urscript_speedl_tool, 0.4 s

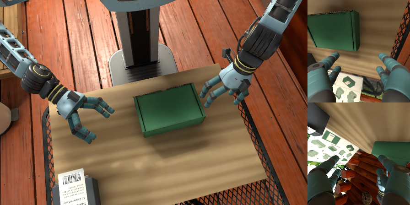R -163 685 225, 77 42 -48, 37 32 87, 88, tips 19 -52 131, 19 52 131, -19 52 131, -19 -52 131. L 207 658 301, -22 95 -22, 94 26 21, 88, tips 19 52 131, 19 -52 131, -19 -52 131, -19 52 131. Base. Camera 1560, 0 92 40, 100 0 0

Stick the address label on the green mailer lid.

speedl(in_tool([0.053, -0.073, -0.023, 0.60, 0.03, -0.77]), a=5) # right
rq_move(122) # right
set_thumb([0.000, 0.046, 0.001]) # right
set_index([0.000, -0.037, 0.002]) # right
set_middle([0.000, -0.040, 0.000]) # right
set_ring([0.000, 0.044, 0.001]) # right
speedl(in_tool([0.000, 0.000, 0.000, 0.00, 0.00, 0.00]), a=5) # left
rq_move(54) # left
set_thumb([0.000, 0.000, 0.000]) # left
set_index([0.000, 0.000, 0.000]) # left
set_middle([0.000, 0.000, 0.000]) # left
set_ring([0.000, 0.000, 0.000]) # left
set_base([0.000, 0.000, 0.000])
